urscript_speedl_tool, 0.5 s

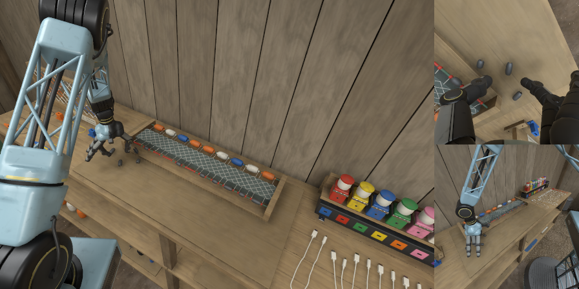R -416 780 828, 5 100 3, -94 5 -33, 59, tips 0 -42 176, 30 125 157, 0 40 178, -30 123 158. Base. Camera 878, 5 65 76, 100 -7 0

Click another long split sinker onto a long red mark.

speedl(in_tool([0.004, 0.006, 0.039, -0.02, 0.02, 0.17]), a=5)
rq_move(155)
set_thumb([0.000, 0.000, 0.000])
set_index([0.000, 0.000, 0.000])
set_middle([0.000, 0.000, 0.000])
set_ring([0.000, 0.000, 0.000])
set_base([0.000, 0.000, 0.000])
